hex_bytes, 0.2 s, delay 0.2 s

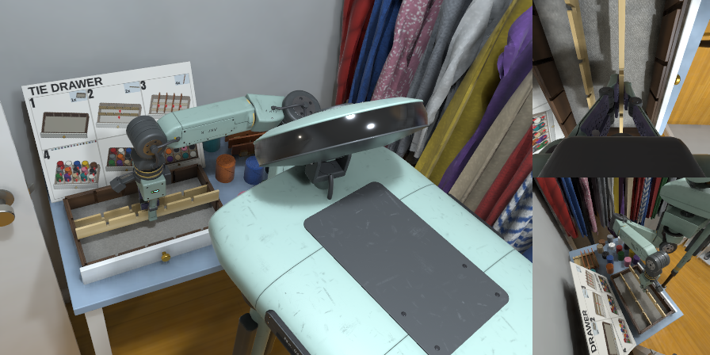R -162 978 797, 0 100 0, 44 0 -90, 5. Base. Camera 1056, 9 72 69, 99 -12 0

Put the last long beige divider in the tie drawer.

7FE801806800800800FFF800800800
